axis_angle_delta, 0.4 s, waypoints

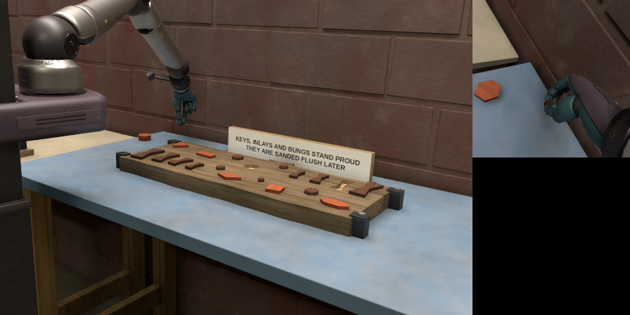R 691 361 73, 0 0 -100, 77 64 0, 8, tips 15 36 124, 24 59 126, 5 58 125, -10 40 60, -21 40 54. Base. Camera -428 -1088 444, 67 69 -27, 72 -69 3

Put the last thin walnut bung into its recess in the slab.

position: -4.4 -9.0 2.9; rotation: -0.52 0.76 0.38 0.3; gripper: 0.0; thumb: 0.3 2.0 -0.8; index: -0.2 -1.1 -0.4; middle: 0.0 -0.9 -0.4; ring: 0.0 0.1 -0.2; little: 0.0 0.1 -0.2
base: 0.0 0.0 0.0
